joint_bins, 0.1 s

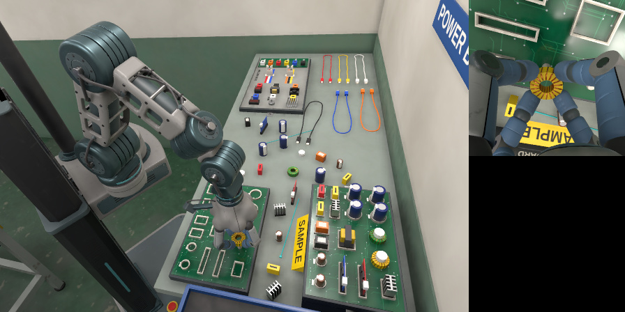R joints 110 -44 17 124 0 39 -70, 138 -447 872, 0 0 -100, 100 8 0, 30, tips 0 -25 156, 24 0 156, 0 24 156, -24 0 156. Torso joints 581. Base. Camera -80 -801 1531, 42 60 -68, 75 -65 -12

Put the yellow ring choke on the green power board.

128 128 130 129 128 125 128 24 128 128 128 128 128 128 128 128 128 128 128 128 128 128 128 128
